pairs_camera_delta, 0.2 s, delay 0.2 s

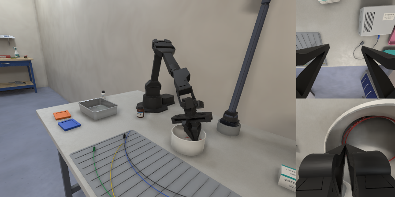R 183 162 605, 25 96 10, -78 14 61, 0. L 374 80 256, -3 97 23, 64 20 -74, 66. Camera 373, 3 -95 -30

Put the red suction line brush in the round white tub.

R: position x=+3 y=+12 z=-7 rotation rx=+0.6 ry=+16.3 rz=+6.7 | L: position x=+0 y=+0 z=+0 rotation rx=+0.0 ry=+0.1 rz=+0.0
